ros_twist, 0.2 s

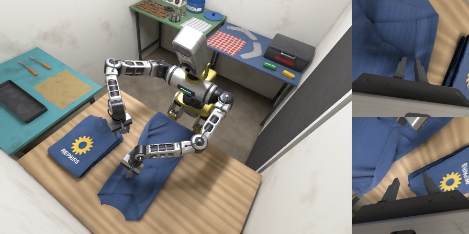R 498 -155 952, 7 0 -100, 94 -32 7, 60. L 624 -36 810, 40 -24 -89, 9 -95 30, 22. Base. Camera 822 322 1841, -53 -27 -80, -55 83 8

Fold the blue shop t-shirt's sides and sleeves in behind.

right_twist: {linear: {x: 0.000, y: 0.000, z: 0.000}, angular: {x: 0.00, y: 0.00, z: 0.00}}
right_gripper: {position: 0.060}
left_twist: {linear: {x: 0.000, y: -0.036, z: -0.001}, angular: {x: -0.03, y: -0.01, z: 0.00}}
left_gripper: {position: 0.022}
cmd_vel: {linear: {x: 0.000, y: 0.000}, angular: {z: 0.00}}
